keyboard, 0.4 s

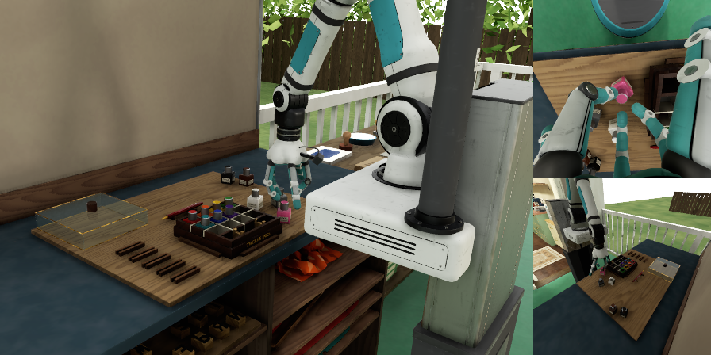R 66 469 1266, 0 100 0, -99 0 11, 32, tips 0 -24 147, 113 -36 129, 14 19 147, -14 19 147, -112 -36 129. Base. Camera 560, 1 32 95, 100 -4 0

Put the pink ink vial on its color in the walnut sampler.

> a1 f20 w2 x1
